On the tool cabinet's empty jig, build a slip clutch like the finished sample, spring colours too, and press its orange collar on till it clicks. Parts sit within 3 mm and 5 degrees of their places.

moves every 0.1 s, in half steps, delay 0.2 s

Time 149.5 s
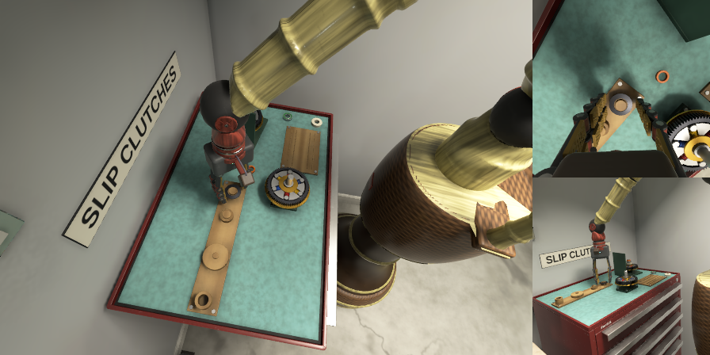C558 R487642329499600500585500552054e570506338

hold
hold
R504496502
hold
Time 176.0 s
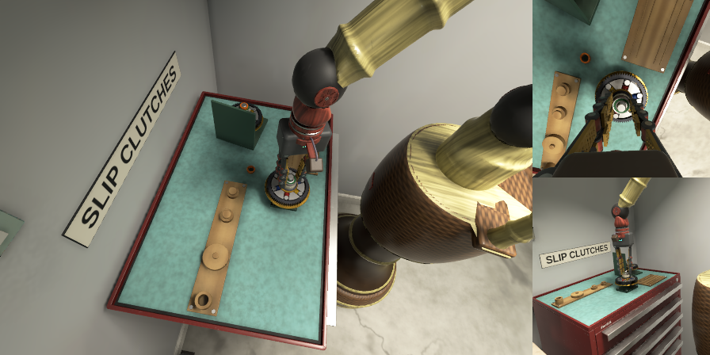C558 R523627331500600500598500519030e601487341

hold
hold
hold
hold
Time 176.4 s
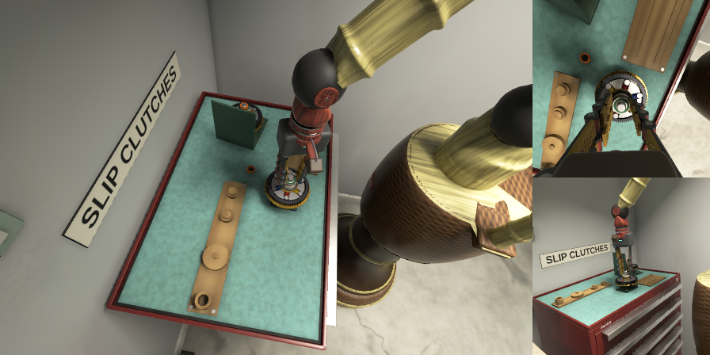C558 R523627330500600500598500519034e601487341

hold
R503496503
hold
hold
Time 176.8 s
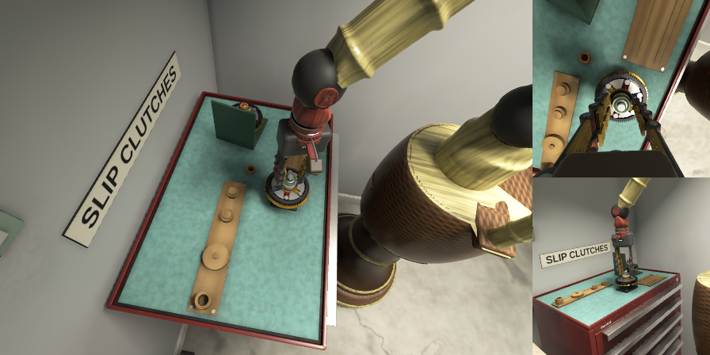C558 R523627330500600500598500519041e600487341

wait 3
R504496502
hold
hold
R503496503
hold
R501488501
R503474500
R497458506499500501493
R488444514
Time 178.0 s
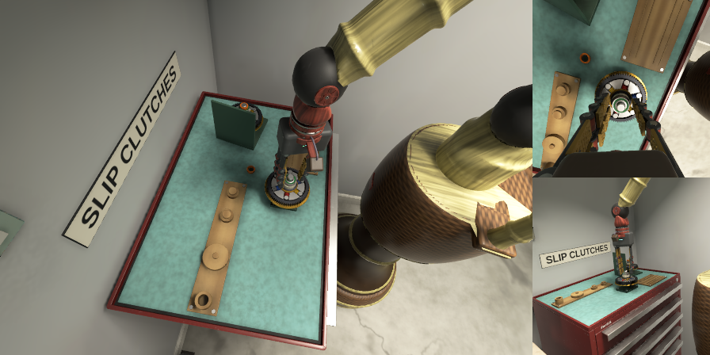C558 R523626331500600500598500519041e601487341

R468458527500500500500
R446494542
R432536553
R426558555
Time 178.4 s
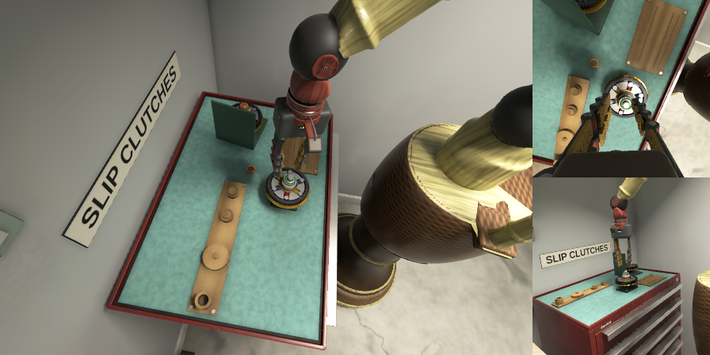C558 R519618334499600500598501520035e604485342

R432566553
R442568549
R458562537
R477548522
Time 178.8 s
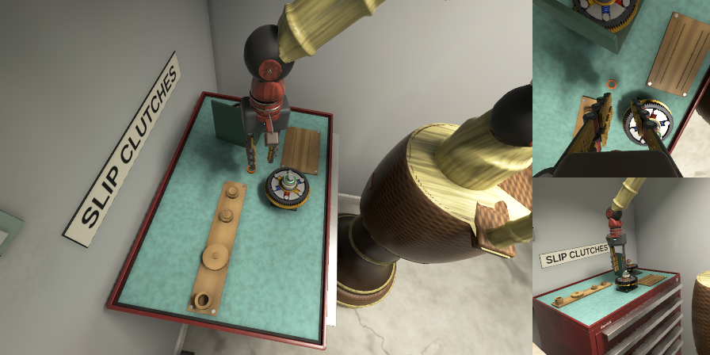C558 R503630345501600500598499519034e588493345

R493528507
R501510501
hold
hold
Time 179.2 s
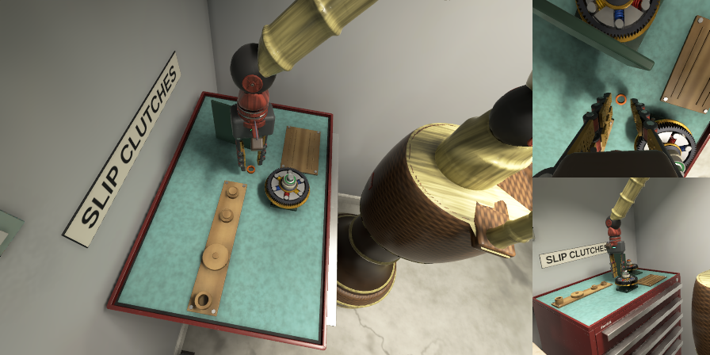C558 R498639349500600500598500519034e578500348

hold
R501504501
R501512501
R504522502
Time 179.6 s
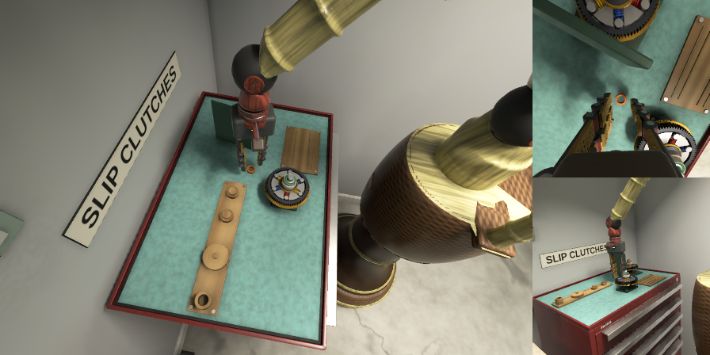C558 R499639349500600500598500520034e578500348

R504528502
R504526502
R501516501
R501504501
